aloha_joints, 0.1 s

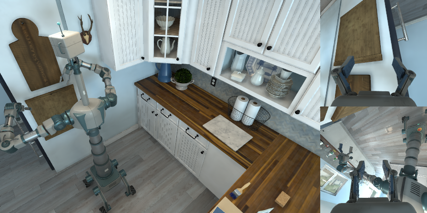R joints 105 25 -68 85 -55 88 -88, 443 19 460, -16 59 -79, -40 -77 -49, 48. L joints 1 81 20 120 89 -68 -2, 466 401 309, 65 -29 -70, 48 87 9, 96. Torso joints 480. Base. Camera -1284 355 1469, 57 -51 -64, -65 -76 3
[0.015, 1.410, 0.357, 2.090, 1.546, -1.181, -0.043, 1.00, 1.824, 0.433, -1.185, 1.478, -0.968, 1.537, -1.536, 0.50, 0.480, 0.000, 0.000, 0.000]

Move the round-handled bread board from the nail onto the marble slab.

[-0.046, 1.256, 0.397, 2.112, 1.403, -1.107, -0.194, 1.00, 1.782, 0.440, -1.125, 1.474, -0.940, 1.481, -1.463, 0.50, 0.481, 0.000, 0.000, 0.000]
